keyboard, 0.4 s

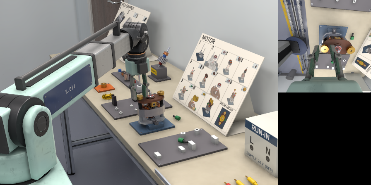R -34 600 1556, 1 100 1, 88 -1 48, 34. Base. Camera 729, -2 36 93, 100 6 0

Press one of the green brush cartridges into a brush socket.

> d2 r20 s2
